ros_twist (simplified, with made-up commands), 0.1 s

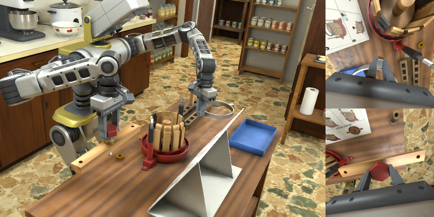R 386 -393 278, 0 0 -100, -3 -100 0, 48. L 496 102 168, -1 -1 -100, -87 49 0, 16. Base. Camera 891 -1066 764, -40 81 -44, 88 47 7

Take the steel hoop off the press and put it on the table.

right_twist: {linear: {x: 0.000, y: 0.000, z: 0.000}, angular: {x: 0.00, y: 0.00, z: 0.00}}
right_gripper: {position: 0.038}
left_twist: {linear: {x: 0.052, y: 0.036, z: -0.267}, angular: {x: -0.02, y: -0.01, z: 1.13}}
left_gripper: {position: 0.000}
cmd_vel: {linear: {x: 0.000, y: 0.000}, angular: {z: 0.00}}
